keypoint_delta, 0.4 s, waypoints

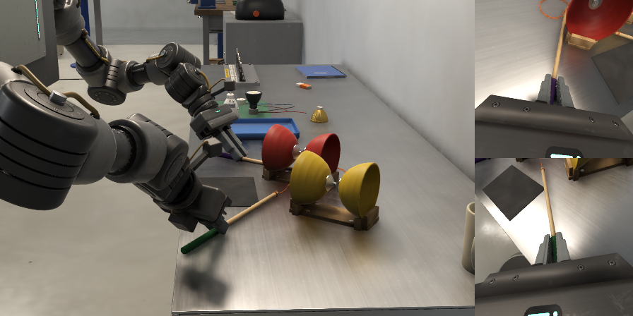R -33 444 991, 39 70 60, 84 0 -54, 11. L 6 444 1381, 60 70 -37, -52 0 -85, 12. Camera 460, 0 31 95, 100 0 0

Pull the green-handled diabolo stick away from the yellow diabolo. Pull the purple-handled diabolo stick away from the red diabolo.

R500493500508500494490500506 L503493503505500511492500490
